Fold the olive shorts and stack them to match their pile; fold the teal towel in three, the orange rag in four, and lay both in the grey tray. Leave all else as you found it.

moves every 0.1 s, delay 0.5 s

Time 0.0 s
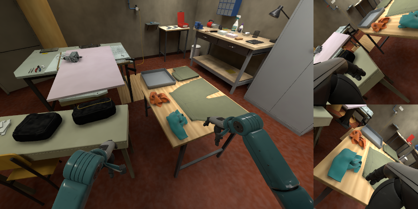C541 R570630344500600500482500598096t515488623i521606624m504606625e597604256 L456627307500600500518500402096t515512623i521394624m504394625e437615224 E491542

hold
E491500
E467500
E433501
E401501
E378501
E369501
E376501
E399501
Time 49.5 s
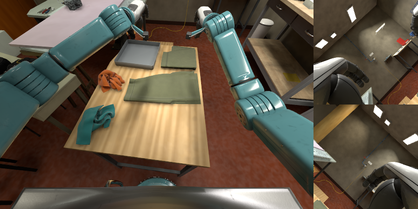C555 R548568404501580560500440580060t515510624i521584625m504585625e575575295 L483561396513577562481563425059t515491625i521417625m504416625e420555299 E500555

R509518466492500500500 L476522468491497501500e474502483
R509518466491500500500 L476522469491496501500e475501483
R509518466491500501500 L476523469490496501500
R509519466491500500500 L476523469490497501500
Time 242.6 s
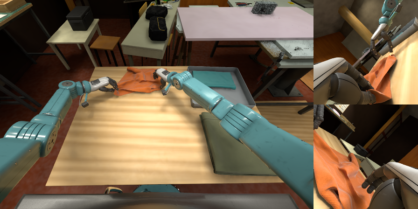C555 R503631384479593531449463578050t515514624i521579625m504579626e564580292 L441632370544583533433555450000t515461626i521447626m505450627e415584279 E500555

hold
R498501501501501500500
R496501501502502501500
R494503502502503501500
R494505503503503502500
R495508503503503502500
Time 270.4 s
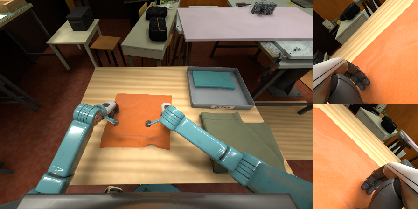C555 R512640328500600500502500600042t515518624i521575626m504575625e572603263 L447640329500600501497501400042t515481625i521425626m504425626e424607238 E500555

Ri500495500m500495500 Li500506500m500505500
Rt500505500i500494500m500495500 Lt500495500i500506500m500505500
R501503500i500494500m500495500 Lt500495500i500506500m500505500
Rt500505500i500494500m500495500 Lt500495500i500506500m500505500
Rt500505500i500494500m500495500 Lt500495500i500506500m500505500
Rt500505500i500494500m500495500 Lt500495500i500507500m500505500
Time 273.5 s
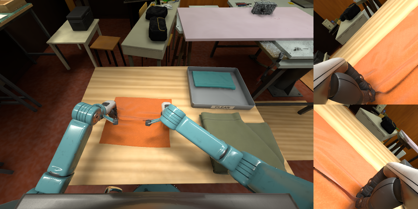C555 R512636328500600500503500600000t515538625i522548625m503547624e572603263 L447636329500600500498500400000t515458625i521455624m507449626e424607239 E500555

R500476504503500499500 L500476504504500500500
R500476505503501500500e499494511 L499476504503500500500
R500476505503500500500 L499476505503500500500
R500478506504500500500 L500477506504500500500
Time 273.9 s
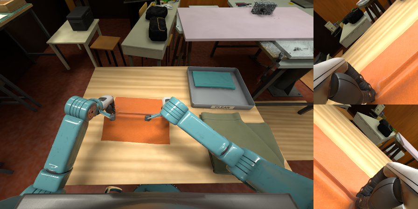C555 R512626328500600502502498600000t515538625i522549625m505547625e571601266 L447626329500600502497502400000t515458625i521454624m507450626e423607242 E500555

R500478507504500500500 L500478507504500500500
R500479507504500499500 L500479508504500500500
R500480509505500499500 L500480510504500500500
R499481512505500500500 L500481511505500499500
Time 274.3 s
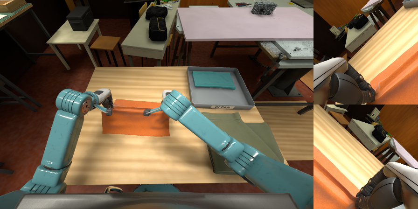C555 R512616330500600507503493600000t516538625i522549625m505547625e570599270 L447616331500600508497508400000t515458625i521454624m507450626e422606246 E500555

R500481514505500500500 L500482514505500499500
R500482516505500500500 L503483515505501499500
R500485516505500500500 L500484516505500500500
R500487514504500500500 L500487515504500499500
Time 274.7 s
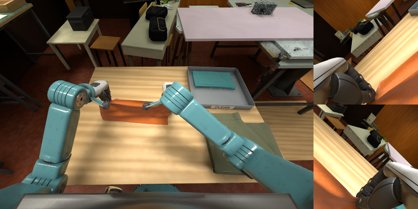C555 R512607334501599514503486599000t516538625i522549625m505547625e569597274 L447607335500599514497514401000t515458625i521454624m507450626e422604251 E500555

R500490511503500500500 L500490512503500499500
R500493509503500500500 L500493509503500500500
R500497505
L500499501
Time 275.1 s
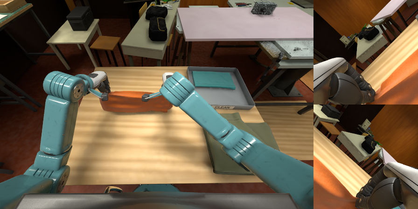C555 R512599340501598521503479598000t516538625i522549625m505547625e567594278 L447599341500598521497521402000t514458625i521454624m507449626e423602256 E500555

L500500500
hold
hold
hold
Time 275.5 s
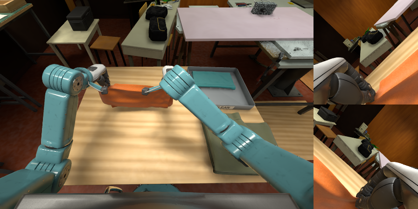C555 R512596344501597524503476597000t516538625i522548625m505547625e567592280 L447596346500597525497525403000t513458625i521454624m507448626e423601259 E500555

hold
hold
hold
hold
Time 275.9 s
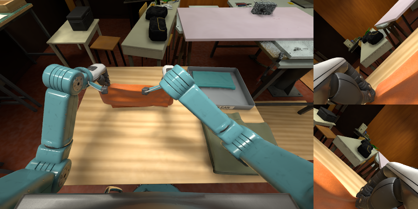C555 R512596344501597524503476597000t515538625i522548625m505547625e567592280 L447596346500597525497525403000t513458625i521454624m507448626e423601259 E500555

hold
hold
hold
hold
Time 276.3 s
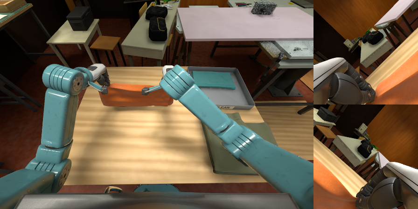C555 R512596344501597524503476597000t515538625i522548625m505547625e567592280 L447596346500597525497525403000t513458625i521454624m507448626e423601259 E500555

hold
hold
hold
hold
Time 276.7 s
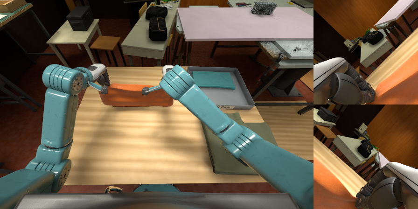C555 R512596344501597524503476597000t516538625i522548625m505547625e567592280 L447596346500597525497525403000t513458625i521454624m507448626e423601259 E500555

hold
hold
hold
hold
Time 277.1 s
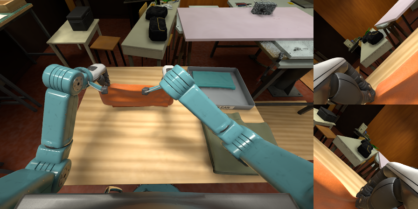C555 R512596344501597524503476597000t515538625i522548625m505547625e567592280 L447596346500597525497525403000t513458625i521454624m507448626e423601259 E500555

hold
hold
hold
R500504499501500500500 L500504499501500500500
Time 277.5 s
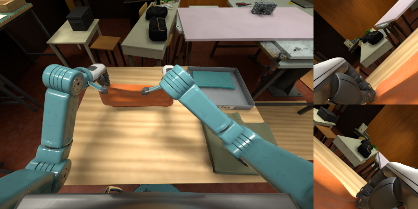C555 R512596344501597524503476597000t515538625i522548625m505547625e567592280 L447596346500597525497525403000t513458625i521454624m507448626e423601259 E500555

R500509497503500500500 L500509497503500500500
R500514495505500500500e510507491 L500514494505500500500
R500517493506500500500 L500517492506500500500
R500516490505500500500 L499518490505500500500
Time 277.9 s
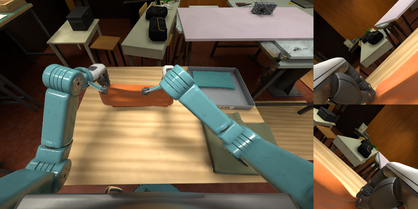C555 R512596344501597524503476597000t516538625i522548625m505547625e567592280 L447596346500597525497525403000t513458625i521454624m507448626e423601259 E500555

R500515487504500500500 L499515488504500499500
R500514485504500500500 L500514485504500499500
R500514484504500500500 L500513484504500500500
R500513484504500499500 L500513484503500500500
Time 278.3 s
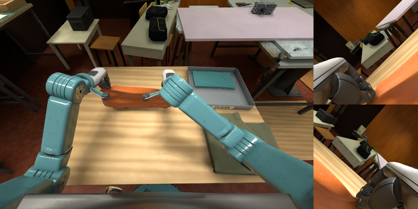C555 R512601342501595530503470595000t515538625i522548625m505547625e570595276 L447601344500595530497530405000t512456624i521455624m507448627e423604251 E500555

R500513484503500499500 L500514484503500500500
R500514485503500500500 L500514485503500500500
R500514486503500500500 L500514485503500500500
R500514485503500500500 L500514485503500500500
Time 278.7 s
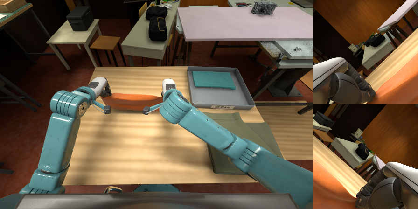C555 R512607337501593536503464593000t515538625i522548625m505547625e574599270 L447607338501593536497536407000t512456624i521455624m507448627e422607239 E500555

R500514485503500500500e507503488 L500514485503500500500
R500514485503500500500 L500514485503500500500t507468483
R500514486503500500500 L500514485503500500500m498514492
R500514485503500500500 L500514485503500500500
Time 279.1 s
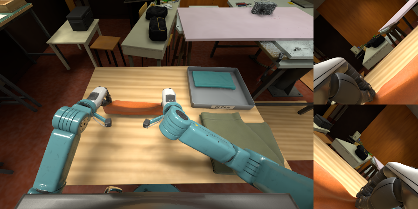C555 R512613330501592540502460591000t515538625i522548625m505547625e576602263 L447613332501592540497540408000t512456624i521455624m507448627e422607228 E500555

R500513485503500500500 L500513485503500500500
R500513485503500500500 L500514485503500500500t505504502i501493503m502502499
R500514485503500499500 L500514485503500500500
R500514485503500499500 L500513485504500500500m502502499
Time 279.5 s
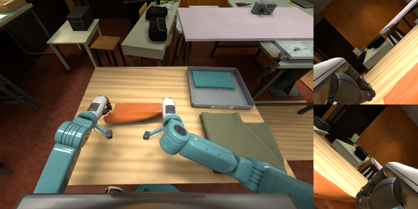C555 R512619324501589545503455589000t515538625i522548625m505547625e579604258 L447619325501589545497545411000t511453623i521457623m504447627e423607216 E500555

R500513484504500500500 L500513485504500500500t505488495i499505497m501508496
R500513484504500500500e505502490 L500513484503500499500t505489495i499505497m500507496
R500514485503500500500 L500514484503500500500t504492497i500502499m500506497
R500514486503500500500 L500514485504500500500t504495498i501500500m500505497
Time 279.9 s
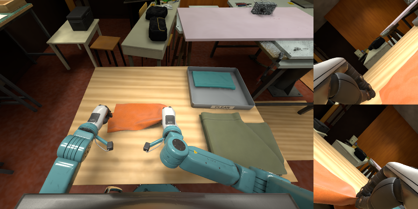C555 R512624318501588548502452587000t515538625i522548625m505547625e581605252 L447624319501588548497548412000t511455624i521454624m504447627e425605206 E500555

R500514486504500500500 L500514486504500500500t503501500i501497501m501503498
R500513487504500500500 L500513487503500500500t503502500i501497501
R500512489503500500500 L500512489503500500500t502501500m500503499
R500510491502500500500 L500510492503500500500m500503499
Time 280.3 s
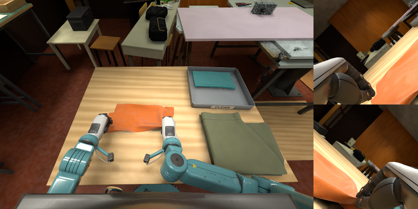C555 R512630312501585553502447585000t515538625i522548625m505547625e583606247 L447629313501585553498553415000t511453623i521454623m503447627e429602196 E500555

R500506494502500500500 L500507494
R500503497 L500503497501500500500t502500500i501497501
R500502499
L500501500
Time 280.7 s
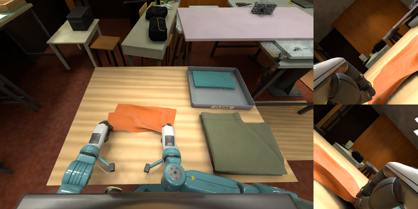C555 R512635306501582557502443582000t515538625i522548625m505547625e583607242 L447635308501582557497557418000t511454622i522453624m504447626e434599190 E500555

hold
Li501498501
R500499500t503532484i497482490m500493495 L500499500t501503500i501497501m500500499
R500497500t501514494i499498498m499506499 L500498500t501511501i501489502m499492500
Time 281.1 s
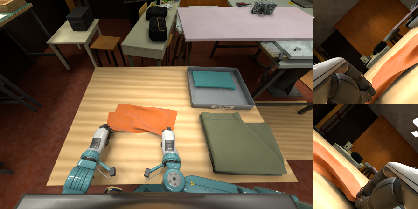C555 R512637305501581559502441581000t515538625i522548625m505547625e583607241 L447636306501581559497559419000t511454622i522453624m503447626e435598188 E500555

Rt500493498i500515500m499514500 Lt500519501i501483502m499485500
Rt500486500i499515500m500517501 Lt501519501i501483501m500486500
Rt500483500i499520500m500516501 Li500488500m501490500
Rt500489500i500512500 Li498494499
Rt500497500i500505500 Lt501501500i498498499
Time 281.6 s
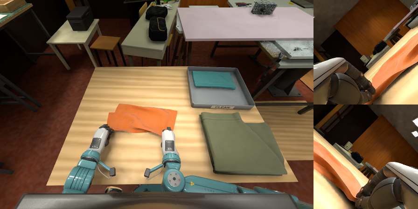C555 R512636305501581559502441581000t515538625i522550625m504549624e583607241 L447636306501581559497559419000t512458623i524448625m503445626e435598188 E500555

hold
R500498499498500500500 L500498499498499500500i499500500
R501496496495499500500i500499500 L500496497496499500500t501500501m500501499
R501492496491497500500 L500491498493498500500t501499501i499501500m501501499
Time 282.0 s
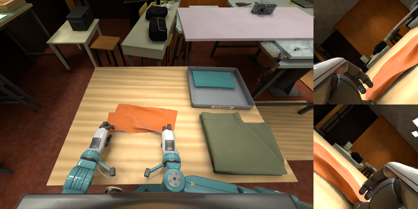C555 R512636305501581559502441581029t515524624i521569625m504567625e583607241 L447636306501581559497559419030t513476624i524431626m503431626e435598188 E500555

R500486500488497500500 L500486501489497500500e485503509
R500482508487498500500 L501482508487497500500e478508522
R501481516486498500500e497496521 L501481515486496500500e480514534
R504485523487500500500e495496524 L502485522487496500500
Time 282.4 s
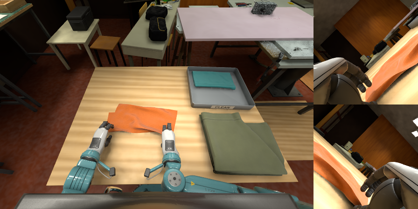C555 R512636304501582557502443582030t515524624i521569625m504569625e584607241 L447636306501582557498557418031t514476624i522430626m504430626e435598188 E500555

R508491527488504501500e493497522 L504491527488496499500
R512496528488506501500e493496520 L506496532488497499500e502517556
R514497529489506500500e495495521 L507498535488497499500e499512562
R513499529489506500500 L506499536489496500500e502508560
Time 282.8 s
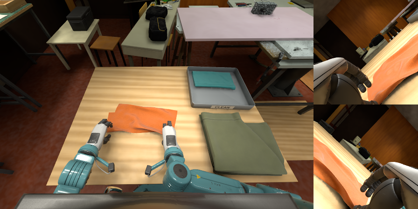C555 R513630305500591542499458591030t515524624i521569625m504569625e584606246 L447630307499590544502544410029t514475624i521431626m504431625e428601196 E500555

R511500527490507501500 L506500534489496500500e501502557
R510503524491508502500 L507502532490496499500e502498552
R508507522492509502500 L506506531491496499500e504495545
R507511520493508501500 L506510528492496498500e502493539
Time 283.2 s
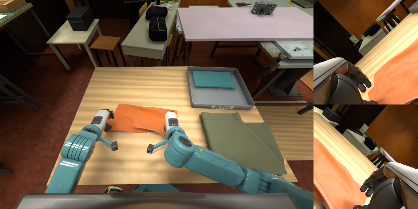C555 R516627316501597525504475597030t515524624i521569625m504569625e581604255 L449627318498596527507527404029t515475624i521431626m504431625e427608219 E500555

R505511517494507501500 L504512525493496499500e502493533
R504511513495506501500 L503511520494497499500e503494525
R503509510496505501500 L503509515496498499500e502495519
R502506506498503500500 L502505509498499499500e500496512
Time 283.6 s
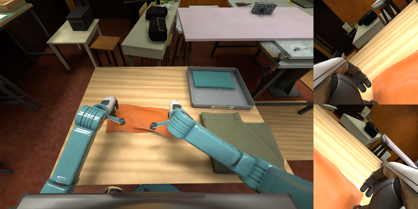C555 R521628326501599510514489598030t515524624i521569625m504569625e577602262 L451628332498599512513512402029t515475624i521431626m504431625e428608242 E500555

R500502502499501500500 L500502504
R500500500 L500500501500500500500
hold
hold
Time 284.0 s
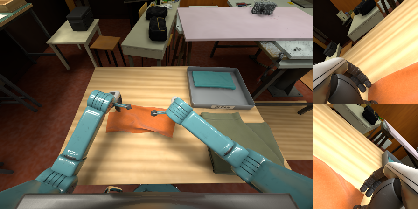C555 R522633332500600501524499597030t515524624i521569625m504569625e574601265 L453632341499600501518502402029t515475624i521431626m504431625e429605253 E500555

R500503500 L500503500
R501507501 L500507500
R501510502 L499510500
R501511502 L499511500
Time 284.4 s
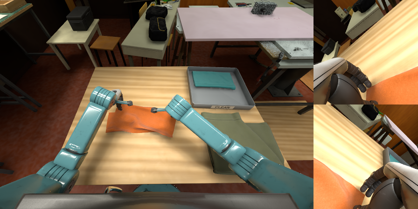C555 R523634333500600500526500597030t515524624i521569625m504569625e573601266 L453633343500600500519500402029t515475624i521431626m504431625e429604255 E500555

R501511501 L500511501
R501510501 L500511500
R501508501 L500507500
hold
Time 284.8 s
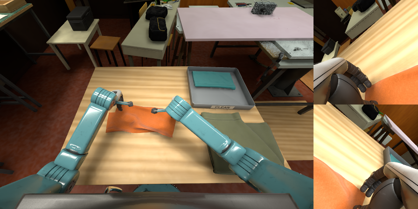C555 R523636334500600500526500597030t515524624i521569625m504569625e573601265 L453636343500600500519500402029t515475624i521431626m504431625e429605254 E500555

Lt501500500
hold
Lm499499501
Rt500501500
